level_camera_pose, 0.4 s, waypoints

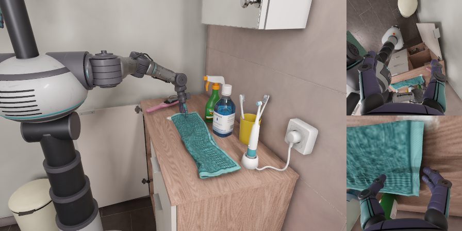R 51 443 950, 17 98 -9, -25 13 96, 59, tips 0 -35 96, 8 35 97, -8 34 97. L -576 27 827, 0 100 0, 25 0 97, 83, tips 0 50 96, 8 -49 97, -8 -49 97. Camera 1290, 0 43 90, 100 1 0
R513611487517598491475513596059t500500500i500500500m500500500 L356507457500600500525500597083t500500500i500500500m500500500

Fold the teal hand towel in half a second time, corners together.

R513611486517598491475513596059t500500501 L356507457500600500526500596083
